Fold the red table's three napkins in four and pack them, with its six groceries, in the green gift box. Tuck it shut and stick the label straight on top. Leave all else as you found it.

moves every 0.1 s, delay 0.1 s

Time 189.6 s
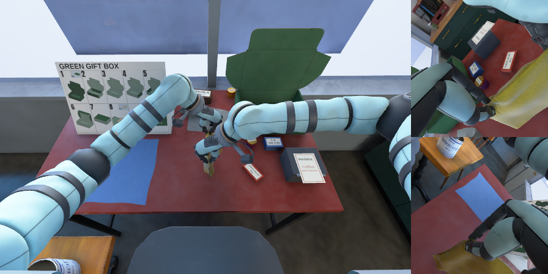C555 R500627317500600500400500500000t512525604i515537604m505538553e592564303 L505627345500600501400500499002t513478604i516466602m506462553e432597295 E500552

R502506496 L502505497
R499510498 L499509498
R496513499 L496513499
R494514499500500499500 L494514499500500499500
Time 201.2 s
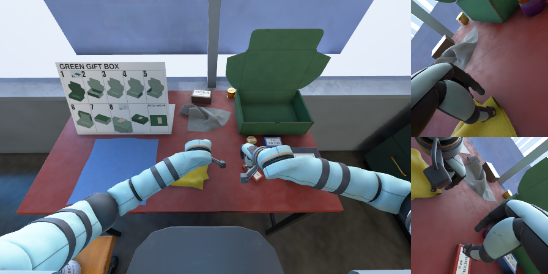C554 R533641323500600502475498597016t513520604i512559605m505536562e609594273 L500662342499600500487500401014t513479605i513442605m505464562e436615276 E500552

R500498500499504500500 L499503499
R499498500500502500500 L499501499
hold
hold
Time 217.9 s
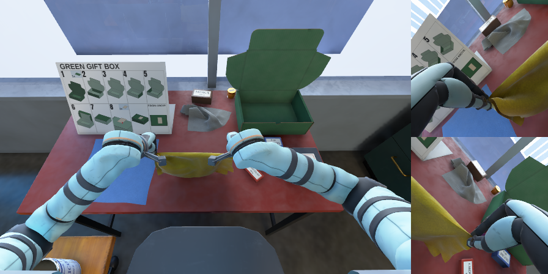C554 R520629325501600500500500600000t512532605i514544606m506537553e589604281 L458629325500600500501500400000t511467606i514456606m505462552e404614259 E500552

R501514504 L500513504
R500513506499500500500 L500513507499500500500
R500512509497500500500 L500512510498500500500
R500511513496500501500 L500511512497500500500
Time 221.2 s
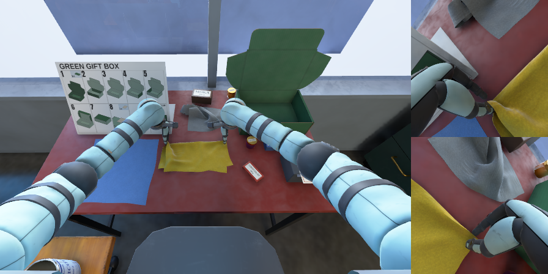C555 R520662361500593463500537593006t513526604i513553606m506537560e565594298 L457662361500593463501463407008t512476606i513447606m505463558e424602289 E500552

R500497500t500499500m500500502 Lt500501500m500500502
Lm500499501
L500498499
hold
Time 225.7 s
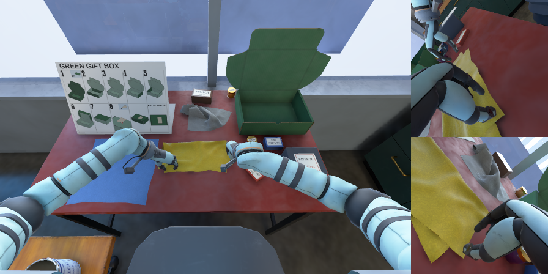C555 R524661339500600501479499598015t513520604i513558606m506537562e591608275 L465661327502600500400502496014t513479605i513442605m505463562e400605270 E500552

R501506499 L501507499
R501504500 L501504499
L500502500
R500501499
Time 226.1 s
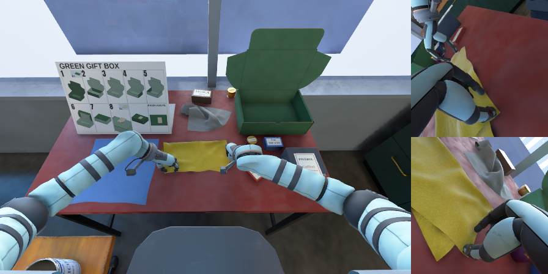C555 R524664339500600501479499598015t513520604i513558606m506537562e590608274 L465664327502600500400502496014t513479605i513442605m505463562e401606270 E500552

hold
hold
Rt500502501i500497500 Lt500497500i500503500
Rt500504500i500495500 Lt500495500i500505500
Rt500505500i500495500 Li500505500
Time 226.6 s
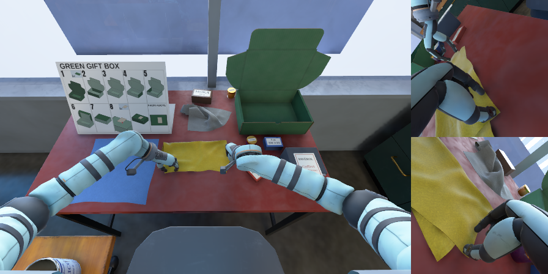C554 R524664339500600502479498598015t512520604i513558605m506537562e590608275 L465664327502600500400502496014t513479605i513442605m505463562e401606271 E500552

Rt500506500i500494500 Lt500495500i500505500
Rt501505500i501494500 Lt499495500i500505500
Rt501505500i501494500 Lt499495500i500506500
Rt501505500i501493500 Lt500494500i501506500
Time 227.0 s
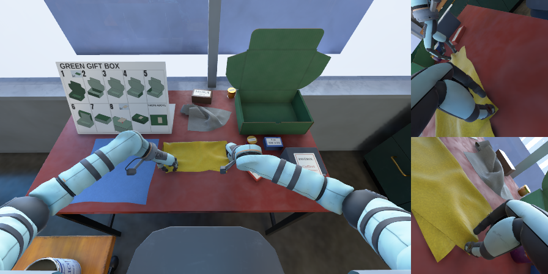C554 R524664339500600501479499598007t512525605i513552606m506537562e590608275 L465664327502600500400502496007t513475605i513448606m505463562e401606271 E500552

Rt500505500i500493500 Lt500494500i501506500
Rt500505500i501493499 Lt500493499i501507499
Rt500506500i501493499 Lt500493499i501508499
Rt500506499i501493498 L500501499t500492499i501508498
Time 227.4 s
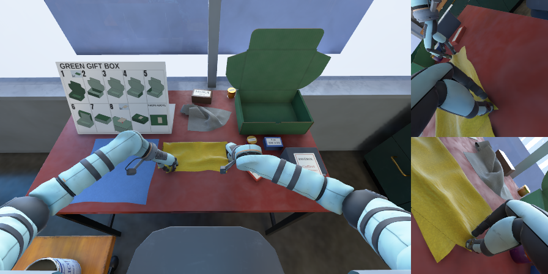C554 R524664340499600502479498598000t513529605i514546606m506537562e590608275 L465664327502600500400502496001t513471605i513452606m505463562e401606271 E500552

Rt500506500 Lt500494498i501507498
Rt500505499 Lt501489496i502512496m500500498
Rt501510497i502492497m500500498 Lt501487496i502513496m500500497
Rt501512496i502490496m500500497
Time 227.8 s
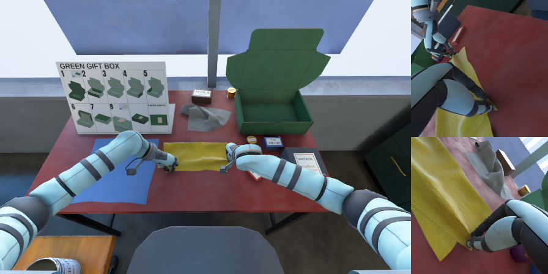C554 R524664339499600501479499598000t512531606i514543605m506537562e590608275 L465664327502600500400502496000t513470605i513453606m505463562e401606271 E500552

R502502499501500500500i502490496 Lm500500497
Rt501514496i501490496m500500497 Lm500500497
Rm500500497
R501501500 Lm500500497
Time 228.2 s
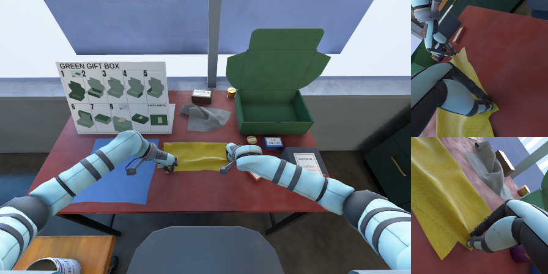C554 R524664339499600502479498598000t512531605i515541605m506537559e590609275 L465664328502600500400502496000t513469605i514456606m505463558e401606271 E500552

Rm500500497
Li502511496m500500498
R502501500m500500498 L499501499m500500498
R502499500m500500498 L499498499m500500498
R501495501m500500498 L500495500
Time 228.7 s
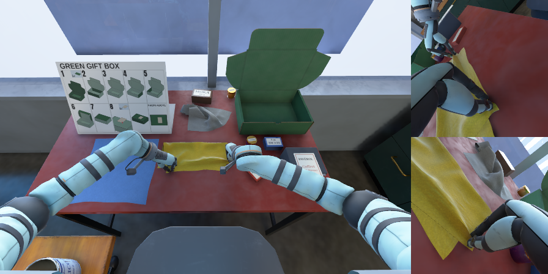C554 R524664339499600502479498598000t511532605i514542605m506537555e590609275 L465664328502600500400502496000t513469605i514455606m505463555e401606271 E500552

R501490501 L500490501m500499498
R501486501m500501499e503494505 L500486502
R500484500m500501499 L501484502
R500485500 L501485501
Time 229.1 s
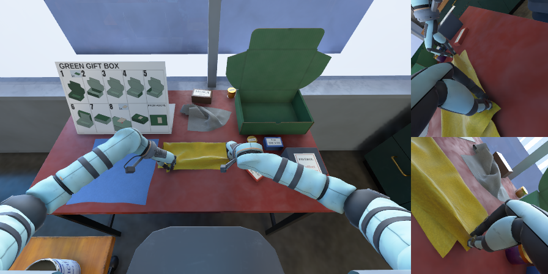C555 R524661339499600502479498598000t511532605i514542605m506537553e591607275 L465661328502600500400502496000t513467605i514455606m505462553e400605271 E500552

R500488501 L500488501
R500491501 L500490501
hold
hold
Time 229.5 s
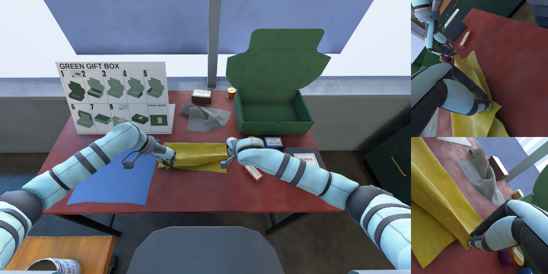C554 R524656340499600502479498598000t511532605i514542605m506538553e592606276 L465656329502600500400502496000t513467605i514455606m505462552e399603273 E500552

Rt502512496
hold
R500498499 L500498500
R500494501 L500494502500498500500
R500490503 L500488505500496500500
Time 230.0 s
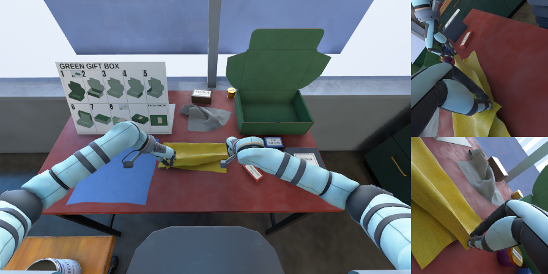C554 R523656340499600502479498598000t511532605i514542605m506538553e592606276 L465655329502600500400502496000t513467605i514455606m505462552e399603273 E500552

R499485504 L499482509500495500500
R499482506499500500500 L499478511500493500500
R499480507 L499476512500492501500
R499479507 L499476513500492501500
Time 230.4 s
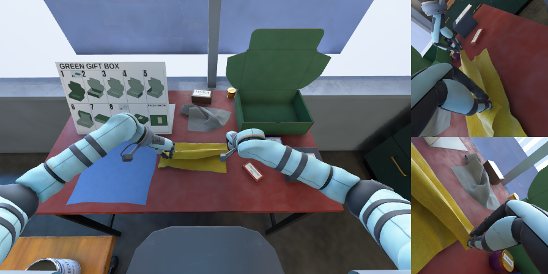C554 R523649343499600501479499598000t511532605i514542605m506538553e592604279 L465648333502600500401502486000t513467605i514455606m505462552e397600275 E500552

R499479507 L500475513500492500500
R499479507 L500475512500492500500e500492508
R499479508 L499476512500492501500e501492509
R500478508499500499500 L499476513500492501500
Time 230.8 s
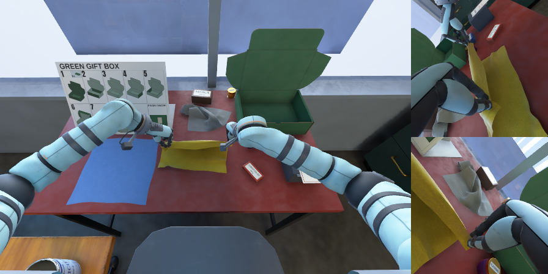C555 R522642346499600501479499598000t511532605i514542605m506538553e591601283 L465639339501600500403501476000t513467605i514455606m505462552e396595279 E500552

R500478508e499488513 L500476513500492500500
R499478509500500500500 L500476513500493500500
R499477509501500500500 L499476512500493500500
R499477508502501500500 L499475512500493500500
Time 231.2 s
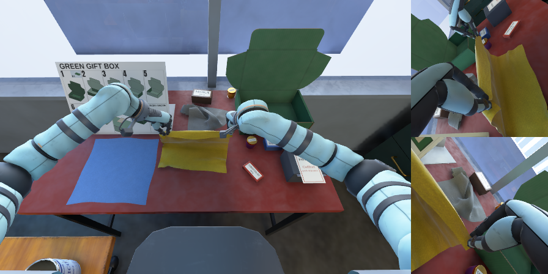C555 R522631351500600500479500598000t511532605i514542605m506538553e590597288 L465627346500600500407500463000t512467605i514455606m505462552e396591283 E500552

R500476508 L499475512500493500500
R500475509502501501500 L499475512500492500500
R500476509 L500476512500492500500
R499476509 L500476512500493500500
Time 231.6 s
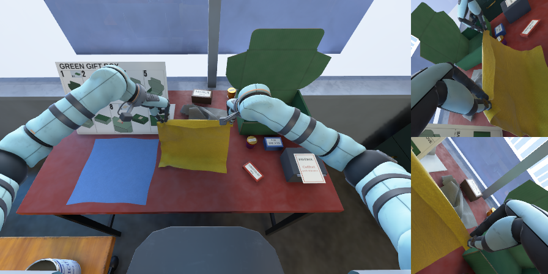C555 R522622354499600503481497598000t511532605i514542605m506538553e589593291 L464618351501600499411500454000t512467605i514455606m505462552e396585287 E500552

R499476509502501500500 L499475512500493500500
R500476510 L499475512501493500500
R500476510502501500500 L500476512501493500500
R500477510 L500476513500492500500
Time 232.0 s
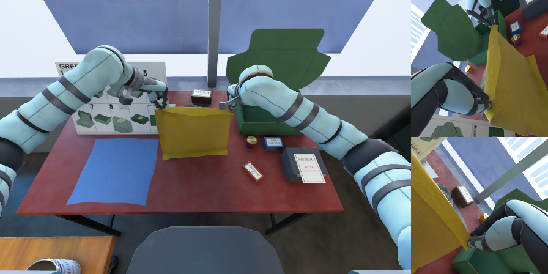C555 R521611360499600505482495598000t511532605i514542605m506538553e588588296 L464607357501600500418501443000t512467605i514455606m505462552e397579291 E500552

R500478509501500501500 L500476513500492501500
R501479509502500501500 L500477513500493500500
R501484507 L500482511500495500500
R501488505 L501487507501497500500
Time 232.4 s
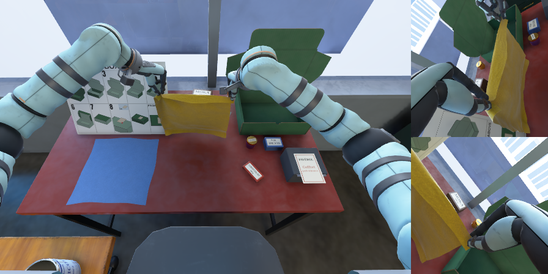C555 R521602364498600507482493598000t511532605i514542605m506538553e586583299 L464597364501600499424500435000t512467605i514455606m505462552e399572296 E500552

R500493502 L500492503501498500500
R500497500 L500496500
hold
hold
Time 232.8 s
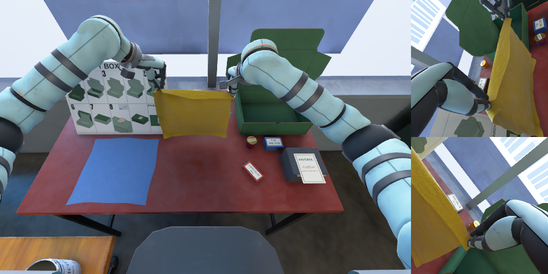C555 R521601366498600507482493598000t511532605i514542605m506538553e586581300 L464595365501600500426500433000t512467605i514455606m505462552e400570297 E500552

hold
hold
hold
hold
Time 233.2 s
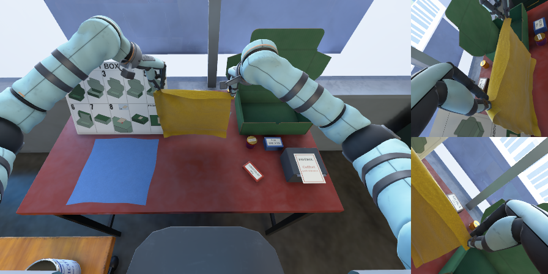C555 R521601366498600507482493598000t511532605i514542605m506538553e586582300 L464595365501600500426500433000t512467605i514455606m505462552e400570297 E500552

R501503496 L500503497
R501509494 L500508494
R500514491 L501513490
R500517488 L500517486
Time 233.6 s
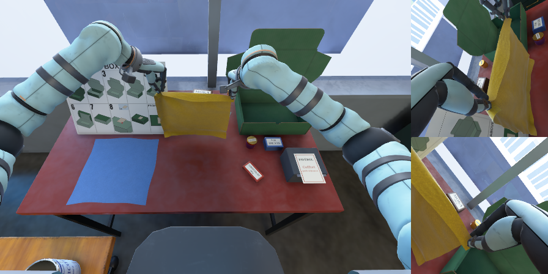C555 R521603364498600507482493598000t511532605i514542605m506538553e586583299 L464597364501600500426501433000t512467605i514455606m505462552e399571296 E500552

R500517486499500499500 L500518484e496515490
R501516485 L500517483500501500500e496515490
R500515483499500500500 L500516482500502500500
R500514483498501500500 L500515480
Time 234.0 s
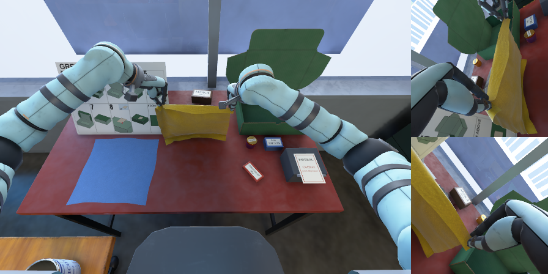C555 R521612358499600506482493598000t511532605i514542605m506538553e588588296 L464606357501600500425501434000t512467605i514455606m505462552e396577292 E500552

R501513482 L501514480500501500500
R501513482499500500500 L501515480499502500500
R500513482499499500500 L500515480
R500514482498500500500 L500514481500501500500
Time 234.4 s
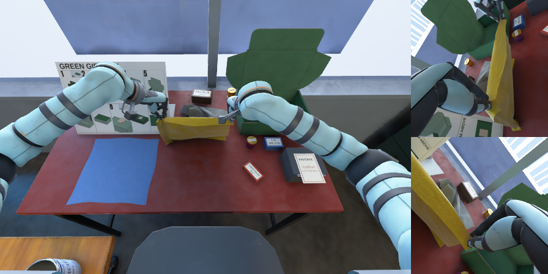C555 R521618351499600504483495598000t511532605i514542605m506538553e590592292 L464614349501600500424500435000t512467605i514455606m505462552e393582287 E500552

R500514483 L500515481500502501500
R500513483 L501515481500502500500
R501514482e505506491 L501515481500502500500
R501514482499500500500 L500515481
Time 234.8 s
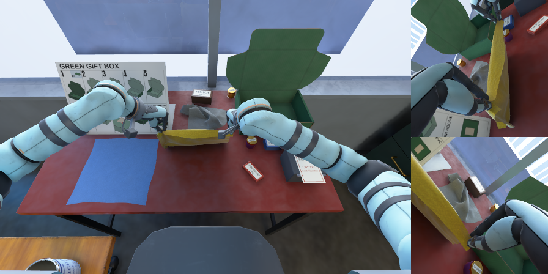C555 R521625344499600503483497599000t511532605i514542605m506538553e591597287 L464621341501600500422501437000t512467605i514455606m505462552e390586281 E500552

R501513482 L500515481500502500500
R500513482499500499500 L501514481
R500514482 L501514481500502500500
R500514482499500500500 L500515481
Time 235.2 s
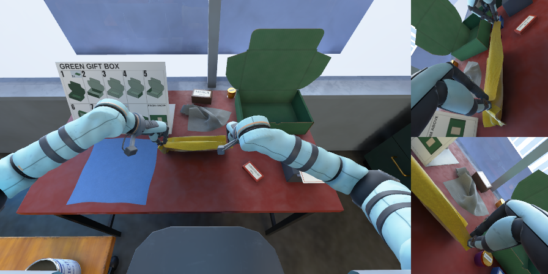C554 R521631336500600502483498599000t511532605i514542605m506538553e593600283 L464628333500600500421500439000t512467605i514455606m505462552e388590275 E500552

R501513483 L500515480499502500500
R501514483499500500500 L500515481e499511485
R501514483 L500515482500502500500
R500514483 L501516482
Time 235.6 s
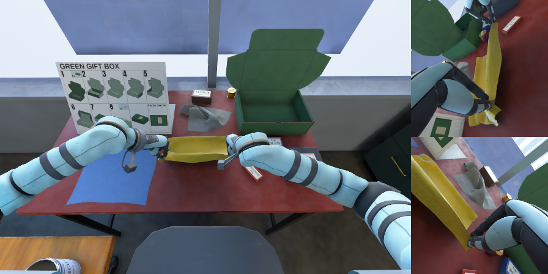C554 R521638329500600501483499599000t511532605i514542605m506538553e594604278 L464635325501600499419500441000t512467605i514455606m505462552e387594269 E500552

R500514483 L501516481500502500500
R500514483 L500515481500502500500
R501514484 L500516482500502501500
R501514484 L501516482500502501500
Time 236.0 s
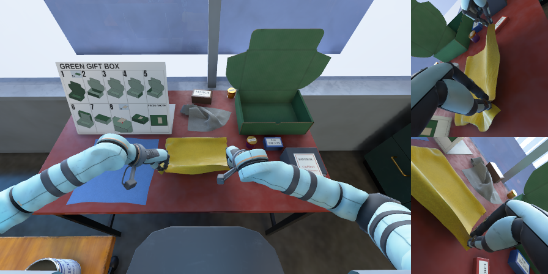C554 R521644323500600501483499599000t511532605i514542605m506538553e595607272 L464642318501600500418500443000t512467605i514455606m505462552e386598262 E500552

R500514484 L501516482500502500500
R500515483e503504491 L501516482500502500500
R501515483 L500516483500502500500
R500514484 L500516483500502500500
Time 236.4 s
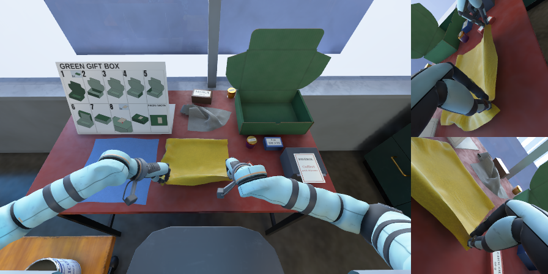C554 R521652315500600501483499599000t511532605i514542605m506538553e596610267 L464651310500600500416500446000t512467605i514455606m505462552e386601255 E500552

R500514484 L501517483500502500500
R500514485 L501516483500502500500
R500512488 L500513486
R501508491 L500509490500501500500
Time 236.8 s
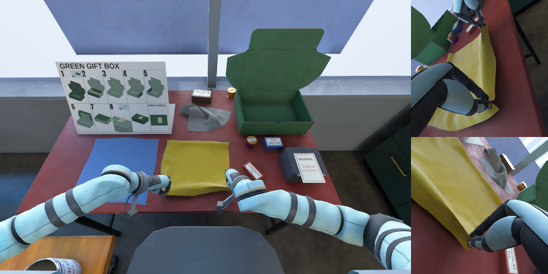C554 R521658309500600501483499599000t511532605i514542605m506538553e596612262 L464657303500600500414500449000t512467605i514455606m505462552e386603249 E500552

R501503495 L500504495
L500500498
R500499499
hold
hold
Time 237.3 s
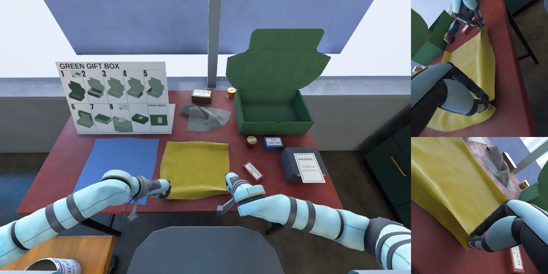C554 R521661307500600500483500599000t511532605i514542605m506538553e596613260 L464660301500600499414500450000t512467605i514455606m505462552e386604247 E500552

hold
R501498497499499500500 L500499497
R501498495498500499500 L500499495
R500499492497500499500 L500499492
R500499490496500500500 L500499490
R500498489495500499500 L500499489
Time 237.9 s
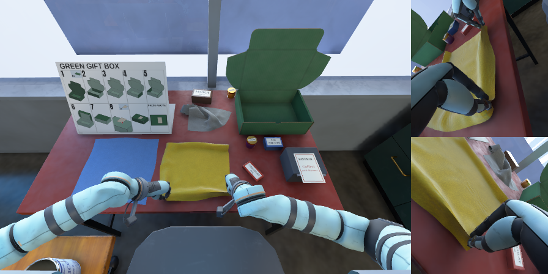C554 R521661305500600498483502599000t511532605i514542605m506538553e596613260 L464660300500600499414500450000t512467605i514455606m505462552e386604246 E500552

R500498489495500499500 L500499489
R500499489496500499500e500500499 L500499489
R501499490496500499500 L500499490
R501499492496500500500 L500499492
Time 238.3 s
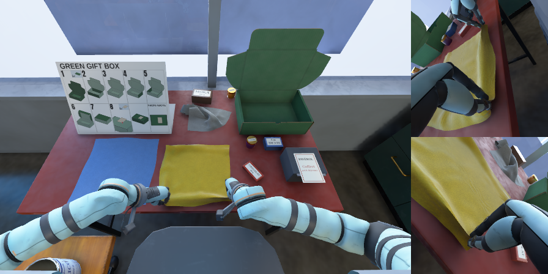C554 R521661300502600491483509598000t511532605i514542605m506538553e596614259 L464661295500600500414500450000t512467605i514455606m505462552e385604242 E500552

R500499493497500500500 L500499494
L500499496
hold
hold
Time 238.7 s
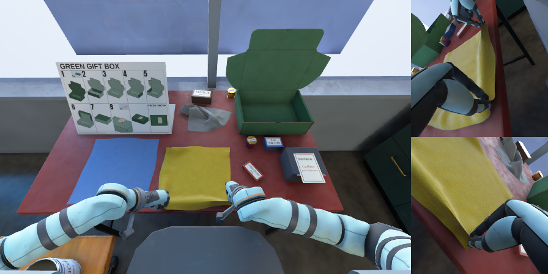C554 R521661298502599487483514598000t511532605i514542605m506538553e596614258 L464661292500600500414500450000t512467605i514455606m505462552e385604240 E500552

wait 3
R500499500t502508497i501493497m500500501 Lt502493497i501507497m500500502
R500500501t502498499i500505500m500499504 L500499500t501503499i499497499m500501505
R500501501t502488499i499516500m500499506 L500500501t501513500i499487500m500502507
Rt502486500i499518500 Lt501515500i499484500m500501506
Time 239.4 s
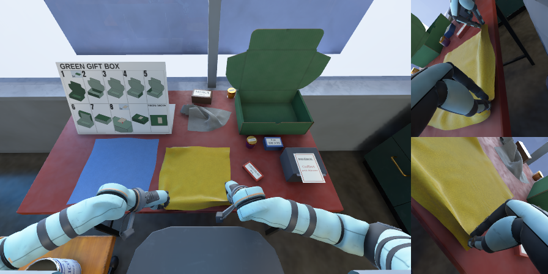C554 R521661298502599487483514598000t511532605i514543605m506538554e596614258 L464661292500600499414500450000t512467604i514455606m505462554e385604240 E500552

R501500501t501486500i499516500m500500503 L500500501
R500500501t500493500i499508500m500500502 Lm500500502
R500501501i499502500m500500504 Lm500500502
L501499500
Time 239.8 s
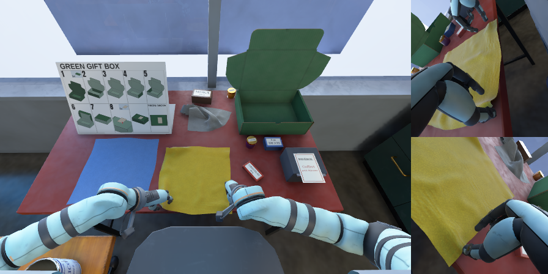C554 R521662299502599487483514598018t513518605i513561605m506537559e595614259 L464662293500600499414500450017t513481604i513440606m505464560e385604241 E500552

R500499500 Lm500500502
R500499500 L500499500
hold
L500499499
hold
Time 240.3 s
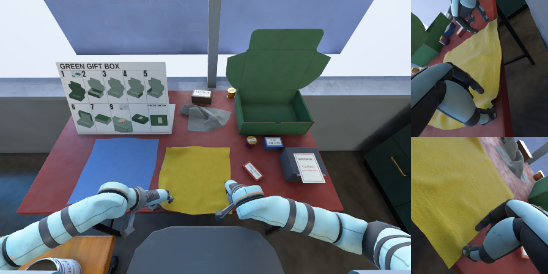C554 R521662299502599487483514598019t513518604i512561605m506537562e595614259 L464662293500600499414500450018t513482604i513439606m505464562e385604241 E500552

R501497499 L501497499
R501491499 L500491500501498500500
R501484500501500500500 L500485500501496500500
R502479500502500500500 L500480501500495500500
R502479501503500500500 L500479503500493500500
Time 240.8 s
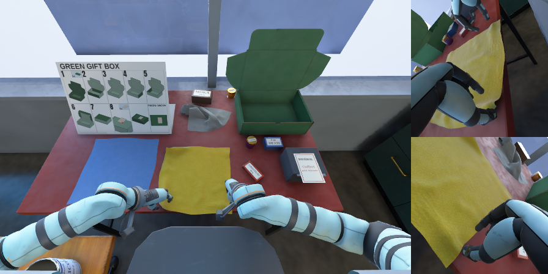C554 R521659299502599487483513598019t513518604i512561605m506537562e595614259 L464659293500600500415500447018t513482604i513439606m505464562e385604240 E500552

R501486503503501500500 L499486505500489500500
R500493504503502500500 L498494507500487500500e510512488
R500497505503502500500e499499504 L497497509500486501500e513513488
R500498507503502500500 L497498511500485501500e513512492
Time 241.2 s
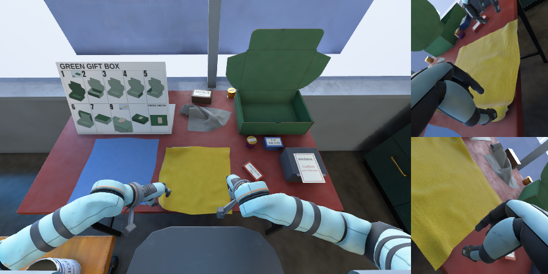C554 R521653301502600491484509598019t513518604i512561605m506537562e595614259 L463653296501600500424500435018t513482604i513439606m505464562e387606237 E500552

R500498510503503501500 L497498514501485500500
R500498511503503501500 L496498515501485500500
R500498511502503500500 L495498515500485500500
R500498512503503500500 L495498515500486500500
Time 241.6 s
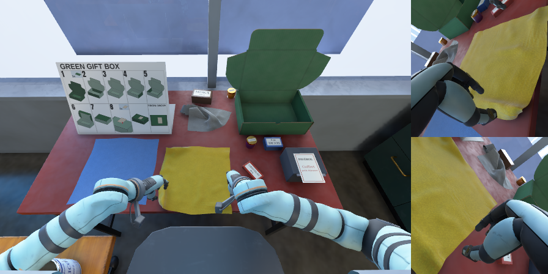C554 R521653305501600495488505599019t513518604i512561605m506537562e595614260 L462653301500600500438500421018t513482604i513439606m506464562e392611235 E500552

R500498512503502501500 L496498515500486500500
R500499511503502501500 L497499515501485501500
R501500511502503500500 L497500514501485501500
R501501511501503500500 L498500513501485500500
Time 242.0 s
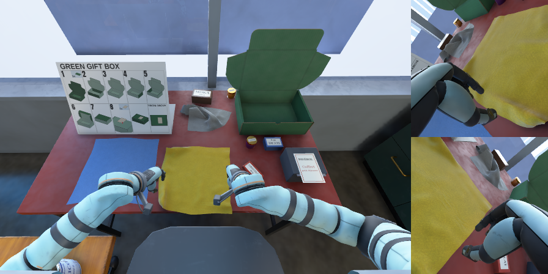C554 R521653311500600499492501600019t513518604i512561605m506537562e593614262 L459653309500600500460500408018t513482604i513439606m506464562e399616235 E500552

R500503511501503500500 L499503513501485500500
R500505511501503500500 L499505513501486500500
R500507511501502500500e497498508 L498507512501486500500
R500508511501502500500 L499508512501486500500
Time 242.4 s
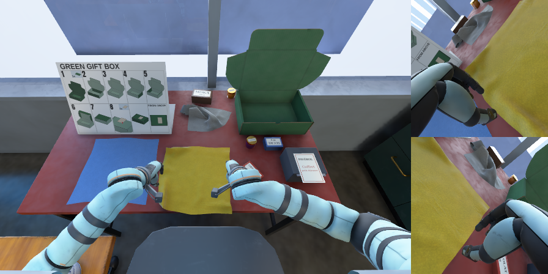C554 R521655316500600500497500600019t513518604i512561605m506537562e591614264 L458655315500600501482501402018t513482604i513439606m505464562e408620235 E500552

R500506509501502500500 L499507510501488500500
R500504506 L500504507501492500500
R500502503 L500501503500496500500
hold
